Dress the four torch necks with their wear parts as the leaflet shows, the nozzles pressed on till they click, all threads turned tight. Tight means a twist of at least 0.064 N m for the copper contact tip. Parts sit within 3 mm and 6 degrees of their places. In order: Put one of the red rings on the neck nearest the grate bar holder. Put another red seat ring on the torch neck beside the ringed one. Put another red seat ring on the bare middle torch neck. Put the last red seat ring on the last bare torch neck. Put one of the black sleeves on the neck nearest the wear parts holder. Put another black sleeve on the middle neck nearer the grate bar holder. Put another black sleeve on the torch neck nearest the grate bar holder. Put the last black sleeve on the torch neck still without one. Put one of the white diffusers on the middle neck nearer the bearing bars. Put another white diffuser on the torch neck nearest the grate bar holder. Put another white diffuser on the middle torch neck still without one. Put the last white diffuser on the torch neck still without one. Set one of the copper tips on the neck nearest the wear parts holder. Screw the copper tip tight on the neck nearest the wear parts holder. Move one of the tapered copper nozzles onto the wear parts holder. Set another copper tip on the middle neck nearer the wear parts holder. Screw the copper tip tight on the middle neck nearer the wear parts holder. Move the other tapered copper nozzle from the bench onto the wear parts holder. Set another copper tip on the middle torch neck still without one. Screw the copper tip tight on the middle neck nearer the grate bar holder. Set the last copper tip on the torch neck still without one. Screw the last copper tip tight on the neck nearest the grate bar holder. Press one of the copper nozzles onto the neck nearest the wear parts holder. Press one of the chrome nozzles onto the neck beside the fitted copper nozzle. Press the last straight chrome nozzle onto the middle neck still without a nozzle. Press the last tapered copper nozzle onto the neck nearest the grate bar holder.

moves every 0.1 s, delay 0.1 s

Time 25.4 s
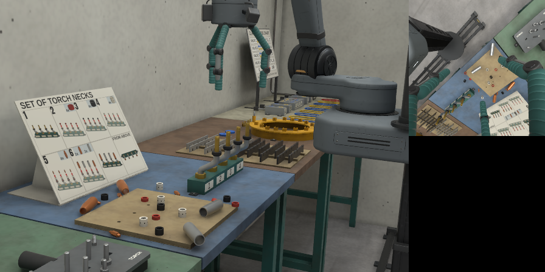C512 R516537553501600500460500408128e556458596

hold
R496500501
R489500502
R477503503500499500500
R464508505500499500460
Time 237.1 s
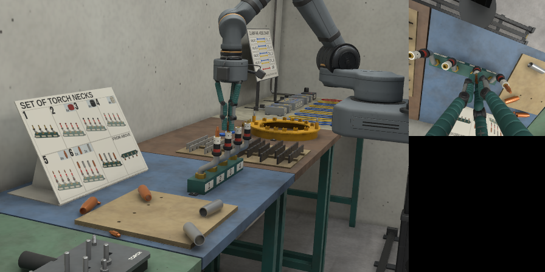C512 R519577644501600500553499416009e563468659

R499500499501553501500
R499500499500553501500
R499500499500553501500
R499500499500553500500
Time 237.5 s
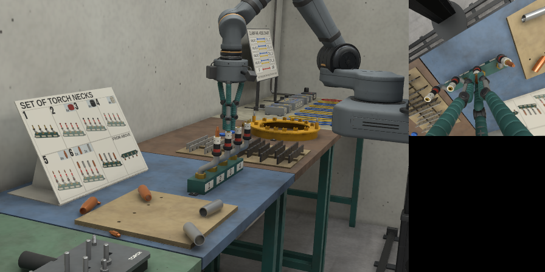C512 R519577644501600500476500403009e563468659

R499500499500553500500
R499500499501553501500e503502501
R499500499501553501500
R499500499500552501500
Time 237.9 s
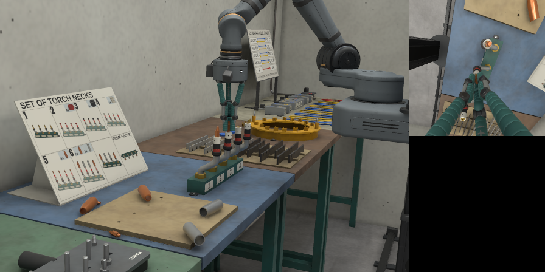C512 R519578644501600500413501450009e563468659

R499500499500553500500
R499500499500553500500
R499500499500553501500
R499500499501553501500
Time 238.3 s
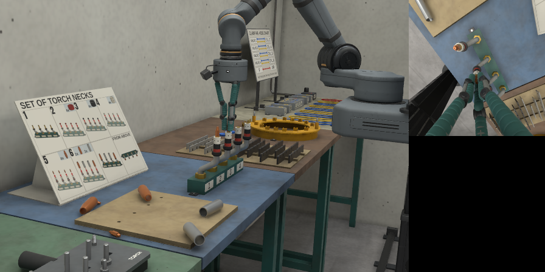C512 R519578644502600500404502528009e563468659

R499500499501553500500
R499500499500549500500
R499500499500531500500
R499500499500511500500
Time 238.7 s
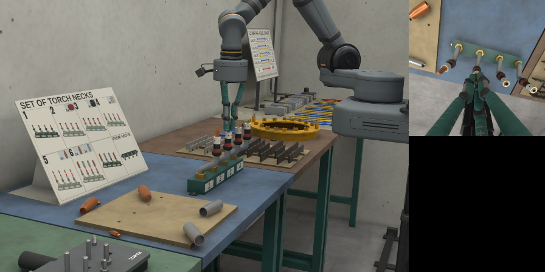C512 R519578644501600500451501587009e563468659

hold
hold
R499500499500499500510
R499500499500499500508
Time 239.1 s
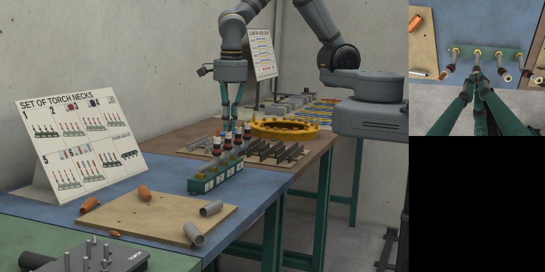C512 R519578644501600500460501592009e563468659

hold
hold
R501500501500496500500
R501500501500478500500
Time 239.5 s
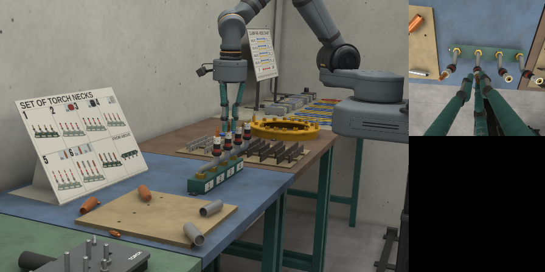C512 R519578644501600500460501592017e563468659

R500500500500458500500
R500500500500448500500
R500500500499447500500
R500500500499447499500
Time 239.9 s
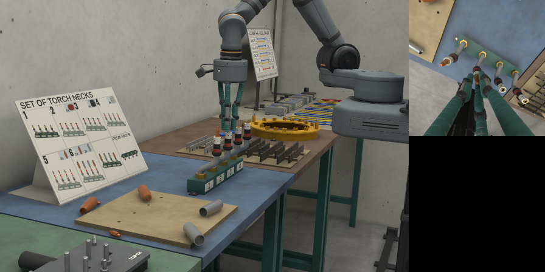C512 R519578644501600500419501558017e563468659

R500501500500448499500
R500501500500447500500
R500500500500447500500
R501499500499447500500
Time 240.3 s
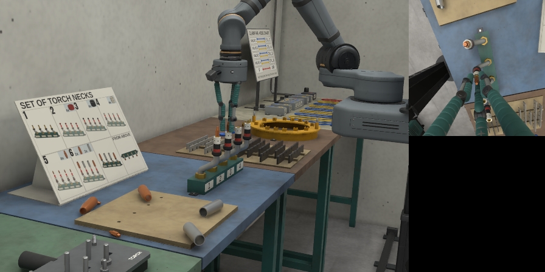C512 R519578644501600500402501482017e563468658

R501500500499447500500
R500500501500447500500e502503502
R499500500500448500500
R500500500500447499500
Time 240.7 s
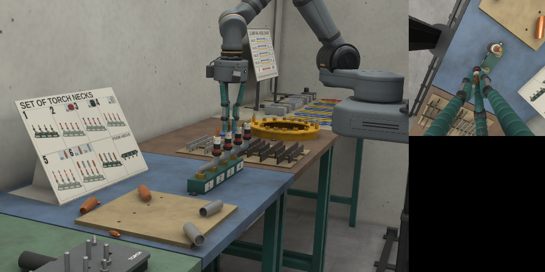C512 R519578644501600500445500417017e563468659

R500500500500447499500
R499500500499447500500
R500500500499447500500
R501500500500447500500
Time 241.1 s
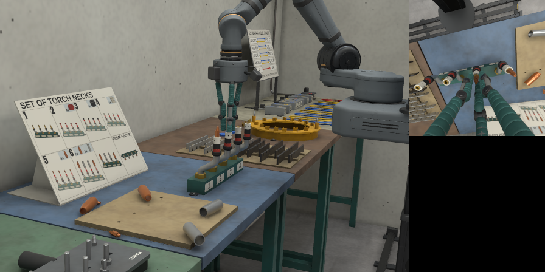C512 R519578644501600500522500402017e563468659

R500500500500448499500
R500500500500448499500
R499500500500447500500
R500500500500446500500
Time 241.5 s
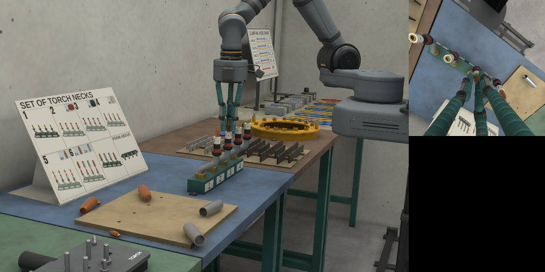C512 R519578644501600500585499448017e563468659

R501500500500447500500
R500500500500447500500
R500500500500447499500
R500500500500447499500
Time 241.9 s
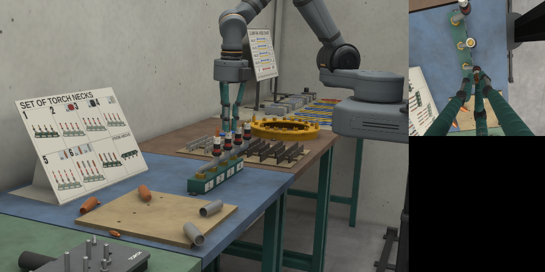C512 R519578644501600500597500526017e563468659

R500500500500451500500
R500500500500469500500
hold
hold
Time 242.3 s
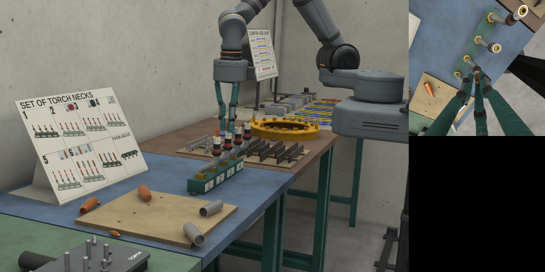C512 R519578644501600500560499580017e563468658

hold
R500500500500500500483
hold
hold
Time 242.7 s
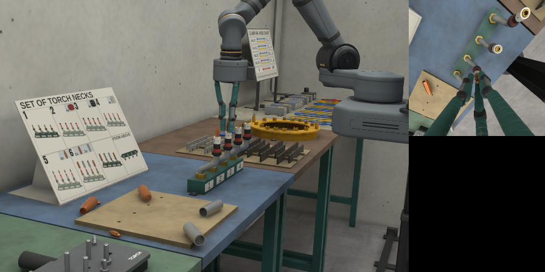C512 R519578644501600500559499581014e563468658

hold
hold
hold
R500500499500512500500
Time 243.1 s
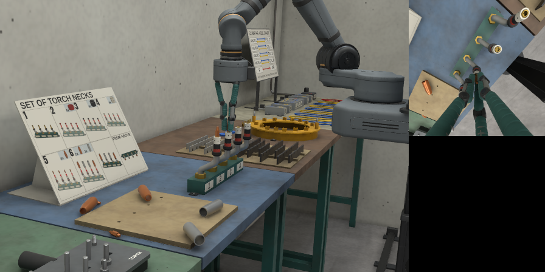C512 R519578644501600500559499581009e563468659

R500500499500534500500e502503502
R499500499500548500500
R500500499500552501500
R499500499500553500500
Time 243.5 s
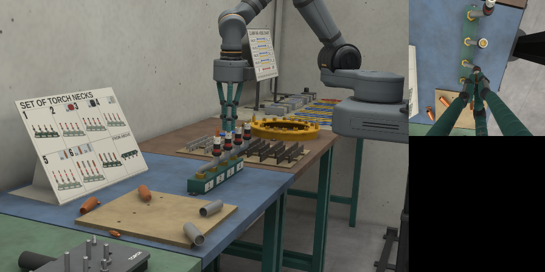C512 R519578644501600500592499540009e563469659

R499500499500553500500
R499500499500553500500
R499500499500553500500
R499500499500552500500
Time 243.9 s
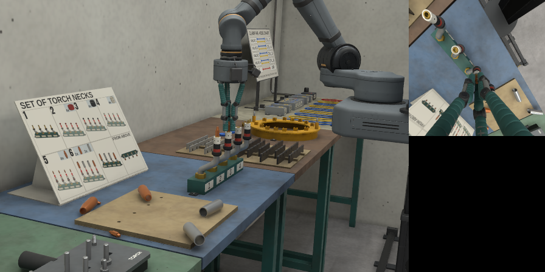C512 R519578644501600500592499461009e563468659

R499500499501552501500
R499500499501553500500
R499500499500553500500
R499500499500553501500
